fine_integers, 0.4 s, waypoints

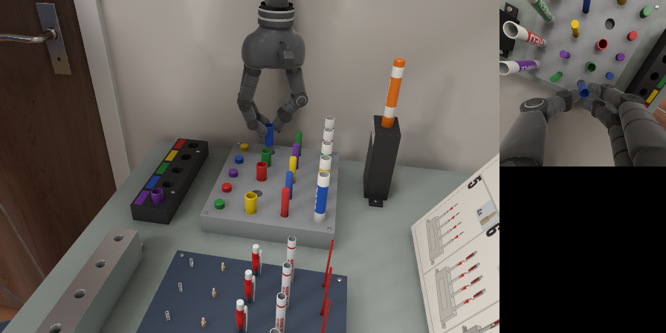R 724 93 64, -4 -3 -100, -99 -9 4, 5, tips 0 -16 176, 15 17 178, -15 6 176. Camera 633 -598 418, 6 83 -55, 100 -8 -1
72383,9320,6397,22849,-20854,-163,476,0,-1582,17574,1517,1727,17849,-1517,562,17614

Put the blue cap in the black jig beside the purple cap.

59262,3504,7505,22842,-20843,-182,0,0,-1006,17349,1517,918,17543,-1517,524,17597
